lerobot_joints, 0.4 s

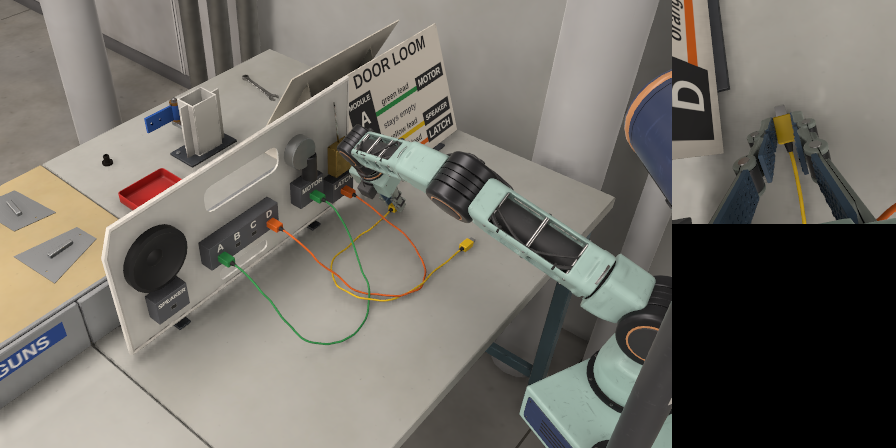R joints -32 69 -37 56 4 56 81, 725 50 35, 22 -48 -85, -90 -43 1, 19. Torso joints 396. Base. Camera -403 759 1113, 68 -33 -65, -44 -90 0
{"j1.pos": -32.4, "j2.pos": 69.1, "j3.pos": -37.3, "j4.pos": 55.7, "j5.pos": 3.7, "j6.pos": 56.1, "j7.pos": 81.1, "grip.pos": 14, "t1.pos": 395.7, "forward.pos": 0.0, "left.pos": 0.0, "turn_left.pos": 0.0}

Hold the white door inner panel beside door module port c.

{"j1.pos": -32.6, "j2.pos": 61.0, "j3.pos": -38.2, "j4.pos": 54.5, "j5.pos": 2.2, "j6.pos": 63.6, "j7.pos": 77.1, "grip.pos": 0, "t1.pos": 395.8, "forward.pos": 0.0, "left.pos": 0.0, "turn_left.pos": 0.0}
